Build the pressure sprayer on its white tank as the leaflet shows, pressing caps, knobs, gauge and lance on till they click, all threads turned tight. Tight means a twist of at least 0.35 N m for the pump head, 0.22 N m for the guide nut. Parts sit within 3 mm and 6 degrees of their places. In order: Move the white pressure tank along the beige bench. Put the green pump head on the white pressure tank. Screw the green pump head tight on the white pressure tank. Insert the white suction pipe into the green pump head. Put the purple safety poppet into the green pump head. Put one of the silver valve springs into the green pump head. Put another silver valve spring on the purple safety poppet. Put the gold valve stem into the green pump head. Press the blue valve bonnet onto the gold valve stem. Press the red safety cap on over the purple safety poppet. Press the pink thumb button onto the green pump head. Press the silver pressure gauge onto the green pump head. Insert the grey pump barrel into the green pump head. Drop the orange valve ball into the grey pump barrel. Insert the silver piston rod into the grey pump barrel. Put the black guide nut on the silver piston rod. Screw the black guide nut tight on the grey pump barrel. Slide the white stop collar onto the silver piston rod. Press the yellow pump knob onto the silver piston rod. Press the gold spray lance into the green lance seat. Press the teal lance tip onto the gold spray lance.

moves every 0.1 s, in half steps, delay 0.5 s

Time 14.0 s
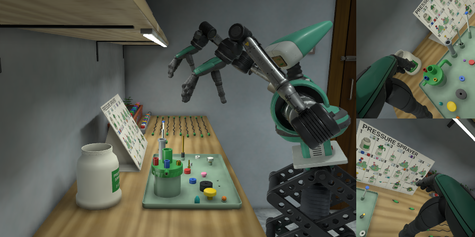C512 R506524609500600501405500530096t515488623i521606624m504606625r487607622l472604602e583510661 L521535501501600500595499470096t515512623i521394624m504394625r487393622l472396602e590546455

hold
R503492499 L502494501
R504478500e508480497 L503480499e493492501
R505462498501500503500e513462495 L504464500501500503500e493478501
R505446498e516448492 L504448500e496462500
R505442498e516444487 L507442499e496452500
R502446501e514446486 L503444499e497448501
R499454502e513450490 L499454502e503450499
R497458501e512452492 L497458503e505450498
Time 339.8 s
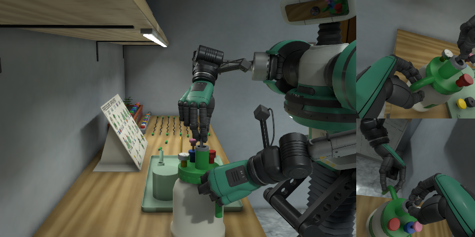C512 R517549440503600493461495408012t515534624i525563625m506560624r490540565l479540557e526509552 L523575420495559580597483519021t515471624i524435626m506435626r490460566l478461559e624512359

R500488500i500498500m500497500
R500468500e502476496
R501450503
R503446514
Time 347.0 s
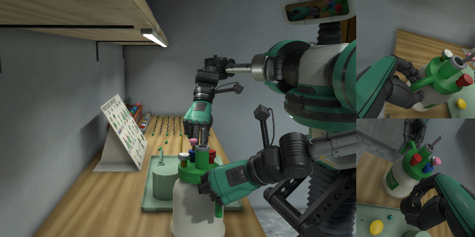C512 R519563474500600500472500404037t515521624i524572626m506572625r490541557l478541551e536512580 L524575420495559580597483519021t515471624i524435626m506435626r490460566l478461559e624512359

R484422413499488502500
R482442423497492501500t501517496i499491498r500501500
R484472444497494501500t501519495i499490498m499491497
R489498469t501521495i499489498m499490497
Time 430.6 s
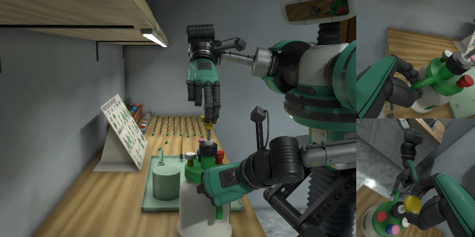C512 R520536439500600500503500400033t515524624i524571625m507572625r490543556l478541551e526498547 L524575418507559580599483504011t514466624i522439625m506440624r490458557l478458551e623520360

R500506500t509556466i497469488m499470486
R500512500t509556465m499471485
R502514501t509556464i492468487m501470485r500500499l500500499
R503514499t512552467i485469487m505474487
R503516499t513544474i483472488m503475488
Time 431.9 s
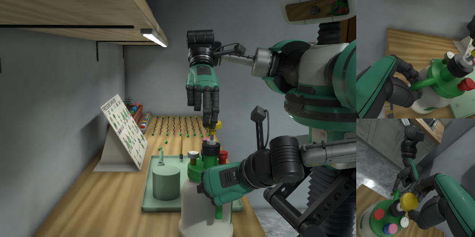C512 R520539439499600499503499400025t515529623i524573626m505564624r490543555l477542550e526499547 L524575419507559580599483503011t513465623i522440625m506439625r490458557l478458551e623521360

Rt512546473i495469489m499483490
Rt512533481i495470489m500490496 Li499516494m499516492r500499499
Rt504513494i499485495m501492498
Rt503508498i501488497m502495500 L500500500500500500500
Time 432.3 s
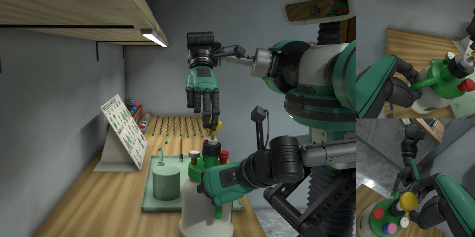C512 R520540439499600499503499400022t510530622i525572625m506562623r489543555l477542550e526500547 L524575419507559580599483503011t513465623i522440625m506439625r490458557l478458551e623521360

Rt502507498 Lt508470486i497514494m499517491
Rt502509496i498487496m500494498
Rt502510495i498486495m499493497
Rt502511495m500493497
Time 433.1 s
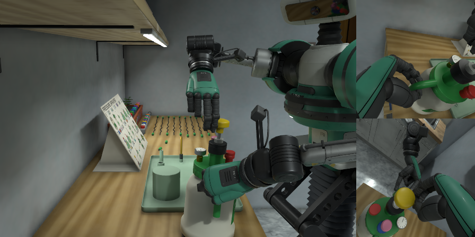C512 R520543439500600500503500400000t517554617i523557624m506552621r489543555l477542550e526501547 L524574419508559580599483502011t512466623i524441625m507439625r490457556l478458551e623521360

Rl501499501 Lt508472488i498513495m499516492
R502498501t501505496i498492497m501498498r500499502 Lt503487496i499506498m499507497
R500496500t499485503i501506501m501511502r500500504l501498505 Lt499500500i499500500m499500500
R499496497t498465506i501519502m501525504r501497506 Lt499501500i499499500m499499500
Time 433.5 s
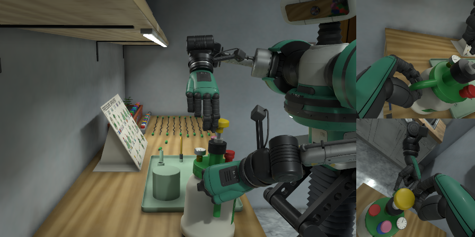C512 R520543439500600500503500400000t517554618i524556624m505551622r489543555l477542550e526501547 L524574420508559580599484502011t512466623i524441625m507439625r490457556l478458551e623521360

Rt497462507i501522502m501528505r501498508l501499504 Lt500501500i500498500m500498500
Rt499469503i499516501m501518502r500498506 Lt500501500i500498500m500498500
Rt501482500r500500504l500500502 Lt500502500i500498500m500497500
Rt502493500i499501499 Lm500499500
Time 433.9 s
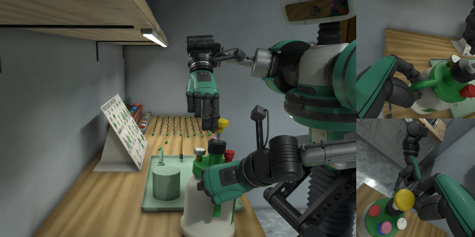C512 R520543439500600500503500400000t516554617i524556625m504549621r489543556l478542551e526501547 L524574420508559580599484502011t513466624i524441625m507439625r490457556l478458551e623521360

Rt501502501r500500501l500500502
R499496502t500506501
R499492502t500506501
R500480500i499499500l500499501 Lt501500500i500499500r500500501l500500501
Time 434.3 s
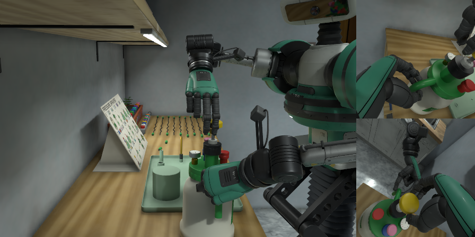C512 R520543438500600500503500400049t514514624i525578627m506577626r490540565l479540556e526501547 L524574419508559580599483502017t512469624i524438626m506436625r490457556l478458551e623521360

R500466500 Lt502501500r500502504l500500503
R498456510500506500500 Lr500501503l500501503
R493454527500512500500 Lt502501501i500499500r500502506l501502505
R485468559500522500500l501500500 Ll500501503
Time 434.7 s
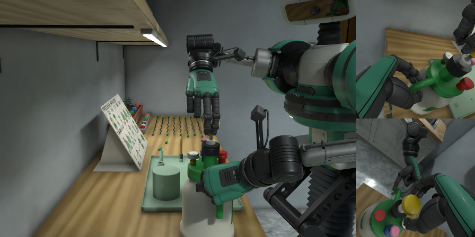C512 R520542438500600500503500400050t515512624i524578626m506578625r490540566l478540558e526500547 L524574419508559580599483502019t512470624i524437626m506435625r490457556l478458551e623521360

R474486589500532500500e521484586 Lt501500500r500500504
R469504608500538500500e527490602 Lr500500502l500500502
R467510612500540500500e536494603 Lr500500502
R468518610503540499500 Lr500500502
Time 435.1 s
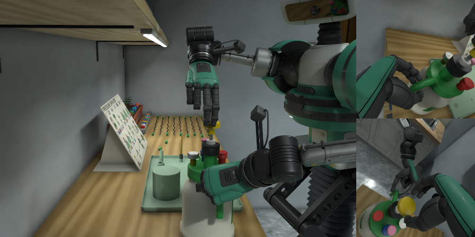C512 R519535440500600500500500400047t515516625i523577626m506578625r490540566l478539559e527497549 L524574419508559580599483502020t514471624i524436626m506435625r490459559l478459554e623521360

R467520607503540499500 Ll501500501
R467522607502538501500
R467524607502538501500
R469526608502538501500e555514572 Ll500501501
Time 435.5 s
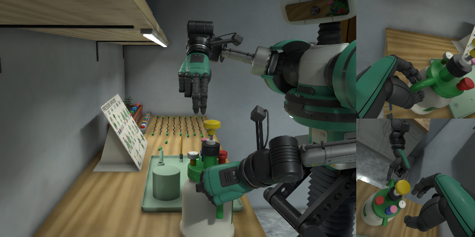C512 R515533455500600500482500402047t515516625i523577626m506578625r490540566l479539559e530495562 L524574419508559580599483502021t515471624i524435626m506435625r490459564l478460557e623521360

R471526609503540499500
R473528608503540499500
R475532609503540499500
R476532607502538501500
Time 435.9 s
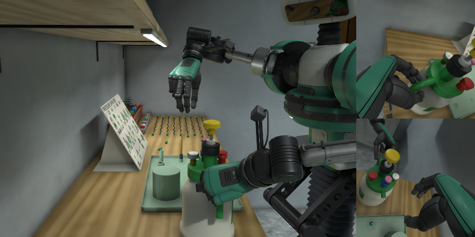C512 R507537480500600500452500412047t515516625i523577626m506578625r490540566l479539559e541499586 L524574419508559580599483502021t515471624i524435626m506435625r490459566l479460559e623521360

R479534608502538501500
R484534608500540500500
R488534609500540500500
R492536609502540501500
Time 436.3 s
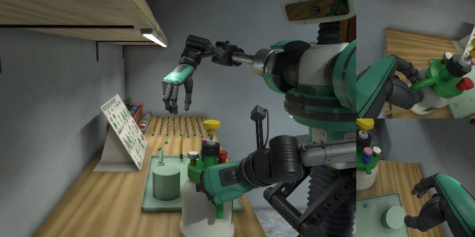C512 R501543502500600500430500429047t515516625i523577626m506578625r490540566l479539559e554503599 L524574419508559580599483502021t515471624i524435626m506435625r490460566l478461560e623521360

R497538609503540499500
R501538608503540499500
R505538608502538501500
R513540607502538501500e575518513
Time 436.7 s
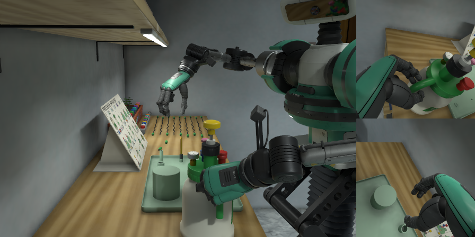C512 R497549521500600500415500448047t515516625i523577626m506578625r490540566l479539559e564507606 L524574419508559580599483502021t515471624i524435626m506435625r490460566l478461560e623521360

R517542606502540501500e572522510 Le500500500
R520542605500540500500
R523540602500540500500
R530548601503540499500
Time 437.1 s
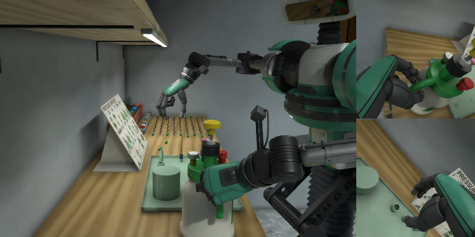C512 R496557546500600500403501477047t515516625i523577626m506578625r490540566l479539559e583512613 L524574419508559580599483502021t515471624i524435626m506435625r490460566l478461560e623521360

R532550597503538499500
R527550576502532501500e544506498
R517546548500522500500e524506499
R509530521500512500500e507506499
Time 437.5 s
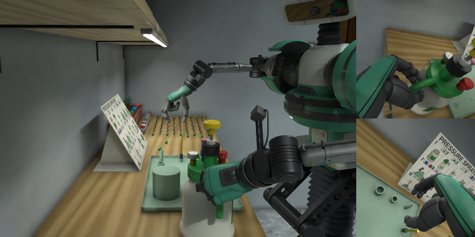C512 R499566568500600500400500504047t515516625i523577626m506578625r490540566l479539559e597516614 L524574419508559580599484502021t515471624i524435626m506435625r490460566l478461560e623521360

hold
hold
hold
hold
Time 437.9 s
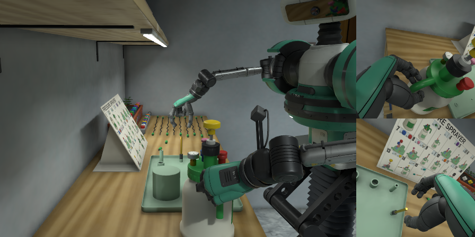C512 R505576585500600501404500529047t515516625i523577626m506578625r490540566l479539559e607517614 L524574419508559580599483502021t515471624i524435626m506435625r490460566l478461560e623521360

R496508498t500504500i500495500m500496500 L502502494498504499500
R491520496t500510500i500490500m500490500 L502504490499508497500
R490530494t500512500i500488500m500488500
R492536494t500505500i500493500m500495500 L499502497500504500500
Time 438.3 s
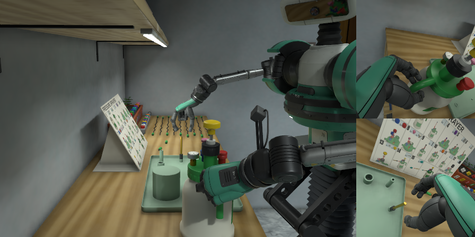C512 R505579587501600500405500532047t515516625i523577626m506578625r490540566l479539559e607517614 L524574419508559580599483502021t515471624i524435626m506435625r490460566l478461560e623521360

R494538498t500505500i500496500m500496500
R498540499t501513497i500493498m500493498r500500499l500500499
R500540500499500502500t500503500i500499500m500498500r500500499l500500501
R502542501t500499500r499500500l500500501
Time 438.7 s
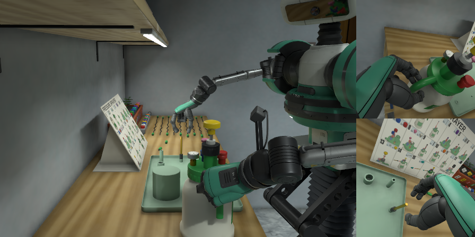C512 R504582586501600500405500532029t515524625i523568626m506569626r490540566l479539559e604517614 L524575418511559580598482499021t515471624i524435626m506435625r490460566l478461560e622523360

R500540500r500500501
R500540500
R500540500
R501540503
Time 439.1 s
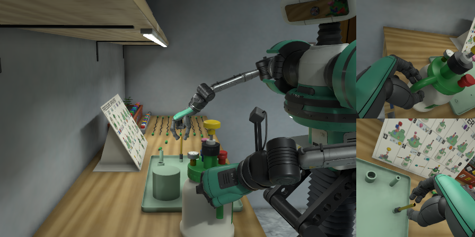C512 R503590586500600500405500532013t516534624i523561625m506562625r490540566l479539559e601516614 L524575418512559580598483498021t515471624i524435626m506435625r490460566l478461560e622523360

R500540500
R500538500
R500530500
R499520502
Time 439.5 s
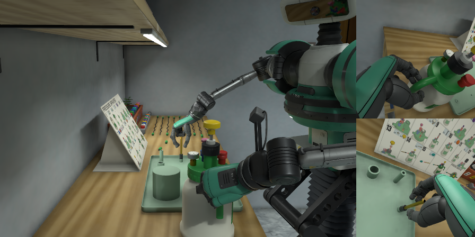C512 R503599586500600500405500532020t515529624i523564626m506565625r490540567l479539560e597516614 L524575418512559580598483498021t515471624i524435626m506435625r490460566l478461560e622523360

R500510500
hold
hold
Rt500503500i500496500m500497500 Lt500498500i500504500m500503500
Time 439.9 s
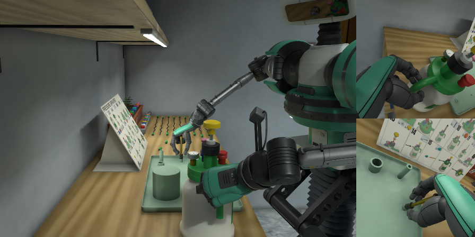C512 R503606586500600500405500532020t515529624i523564626m506565625r490540567l479539560e593516614 L524575418512559580598483498021t515471624i524435626m506435625r490460566l478461560e622523360

Rt500505500i500494500m500495500 Lt500496500i500506500m500505500
Rt500505500i500493500m500495500 Li500506500m500505500
Rt500505500m500494500 Lt500496500i500501499m500500499
Rt500501500i500498499m500499500 Lt501496499i499504499m500502499
Rt501506498i499495498m500498498r500500498l500500499 Lt501489496i499508497m499506497r500500497l501499498
